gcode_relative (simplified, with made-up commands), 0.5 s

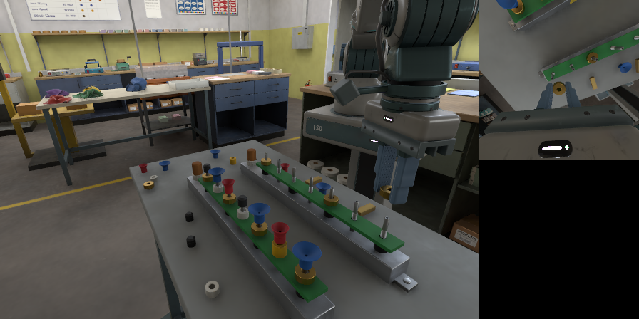R 509 289 126, 0 0 -100, -51 -86 -1, 24. Base. Camera 887 412 326, -58 -72 -40, -77 64 -4

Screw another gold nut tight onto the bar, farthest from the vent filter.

G91 G1 X7.7 Y10.0 Z-3.9 A0.3 B-0.1 C18.2 S19.3
